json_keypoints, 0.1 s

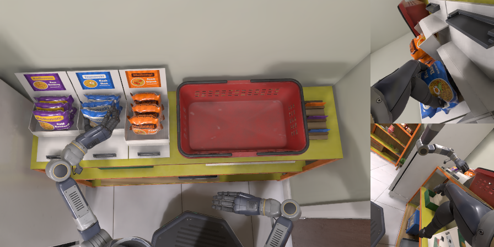R 287 -47 727, -3 50 -87, -7 86 50, 96, tips 15 -18 120, 21 112 121, 4 112 122, -13 112 119, -28 110 98. L 492 456 948, 94 24 -24, -25 97 -2, 84, tips 16 7 124, 21 -96 127, 4 -88 125, -13 -90 122, -28 -91 109. Base. Camera 221 106 2061, 26 5 -96, 21 -98 0
{"right": {"points": [291.1, -107.2, 830.7, 291.1, -97.3, 697.8, 283.2, 2.8, 755.9], "thumb": [15.1, -17.8, 119.6], "index": [21.0, 111.9, 120.6], "middle": [4.3, 111.8, 122.4], "ring": [-12.8, 112.5, 118.5], "little": [-27.9, 109.9, 98.4]}, "left": {"points": [378.9, 427.5, 976.4, 478.8, 506.4, 946.4, 504.8, 405.8, 948.8], "thumb": [15.6, 6.7, 124.0], "index": [20.8, -96.2, 127.0], "middle": [4.1, -88.4, 125.2], "ring": [-12.6, -90.0, 121.9], "little": [-27.6, -90.9, 108.6]}, "base": [0.0, 0.0, 0.000]}

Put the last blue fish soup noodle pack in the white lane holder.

{"right": {"points": [291.0, -107.2, 830.5, 290.9, -97.2, 697.6, 283.0, 2.8, 755.8], "thumb": [14.8, -18.7, 120.1], "middle": [4.4, 112.0, 122.4], "ring": [-12.7, 112.6, 118.5], "little": [-27.5, 110.1, 98.4]}, "left": {"points": [377.2, 426.7, 959.9, 477.3, 504.4, 929.4, 502.7, 406.3, 931.8], "thumb": [15.3, 4.4, 124.4], "index": [20.8, -99.7, 125.1], "middle": [4.1, -88.6, 125.3], "ring": [-12.6, -89.4, 121.9], "little": [-27.3, -91.6, 108.6]}}
